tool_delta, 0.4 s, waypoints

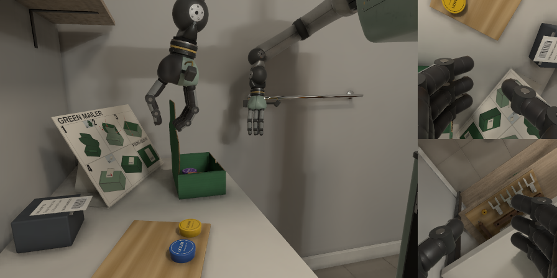R 197 206 1068, -3 98 -17, -26 -18 -95, 49, tips 0 -34 144, 23 32 146, 0 33 146, -23 32 146. L -95 85 595, -25 97 3, -92 -23 -31, 29, tips 0 24 145, 23 -22 146, 0 -22 146, -23 -23 146. Base. Camera 355, 0 22 98, 100 2 0

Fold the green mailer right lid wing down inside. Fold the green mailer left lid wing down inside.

R500502499500500500501t500499500i500500500m500499500r500500500 L502500500500500500501t500500500i500500500m500500500r500500500 B487482436
